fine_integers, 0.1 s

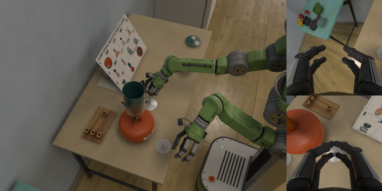R 667 22 144, 45 31 -84, 57 -82 0, 0, tips 19 -6 146, 18 7 146, -18 10 147, -18 -9 147. L 356 367 330, 25 70 -67, 43 -70 -57, 45, tips 19 31 146, 18 -30 146, -18 -30 147, -18 30 147. Base. Camera 281 800 1382, 26 -50 -83, -90 -43 -3
66664,2176,14397,-27252,-8562,-8117,0,1861,-568,14608,1843,652,14615,-1842,1022,14719,-1842,-921,14722,35598,36676,33029,-23318,-4075,-5249,4516,1852,3069,14626,1842,-3046,14642,-1842,-3016,14666,-1842,3019,14657,0,0,0

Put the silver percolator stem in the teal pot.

66675,2147,14452,-27251,-8560,-8118,0,1861,-320,14518,1842,306,14446,-1842,298,14432,-1842,-206,14438,35597,36665,33021,-23312,-4072,-5248,4543,1852,3041,14624,1842,-3007,14638,-1842,-3030,14660,-1842,3032,14652,-9,-1,0
